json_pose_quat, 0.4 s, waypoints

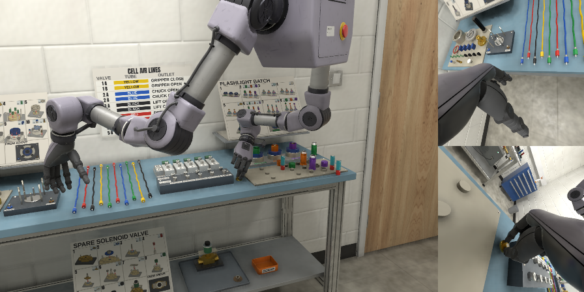R 339 -161 883, 24 35 -91, -66 75 12, 2, tips 14 34 124, 21 57 126, 5 43 71, -11 40 63, -27 38 57. L 492 451 1021, -37 -5 -93, -93 -7 37, 96, tips 15 12 123, 26 -105 124, 5 -106 125, -16 -106 122, -40 -102 103. Base. Camera -441 945 1402, 60 -75 -28, -79 -61 -3
{"right": {"position": [0.339, -0.161, 0.883], "rotation": [0.174, -0.333, 0.918, 0.127], "gripper": 0.002, "thumb": [0.014, 0.034, 0.124], "index": [0.021, 0.057, 0.126], "middle": [0.005, 0.043, 0.071], "ring": [-0.011, 0.040, 0.063], "little": [-0.027, 0.038, 0.057]}, "left": {"position": [0.492, 0.451, 1.021], "rotation": [0.144, 0.723, -0.665, -0.121], "gripper": 0.096, "thumb": [0.015, 0.012, 0.123], "index": [0.026, -0.105, 0.124], "middle": [0.005, -0.106, 0.125], "ring": [-0.016, -0.106, 0.122], "little": [-0.040, -0.102, 0.103]}, "base": [0.000, 0.000, 0.000]}

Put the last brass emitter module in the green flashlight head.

{"right": {"position": [0.346, -0.232, 0.913], "rotation": [0.182, -0.272, 0.938, 0.114], "gripper": 0.000, "thumb": [0.016, 0.037, 0.123], "index": [0.021, 0.052, 0.124], "middle": [0.005, 0.043, 0.068], "ring": [-0.011, 0.041, 0.060], "little": [-0.027, 0.038, 0.055]}, "left": {"rotation": [0.142, 0.722, -0.666, -0.120]}}
